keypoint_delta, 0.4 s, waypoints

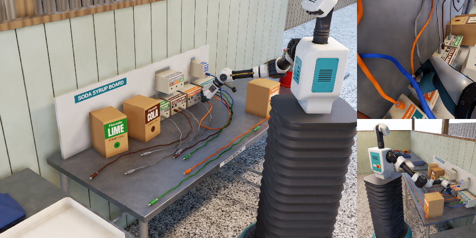R 174 995 2302, -36 70 62, -59 34 -73, 3, tips 18 34 124, 16 59 126, 7 45 63, -10 43 56, -22 42 51. Base. Camera 1053, 0 44 90, 100 -1 0

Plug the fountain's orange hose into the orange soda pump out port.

R499501505497502496503499503t499512496i502485495m500500500r500500500l501499500 B500500500
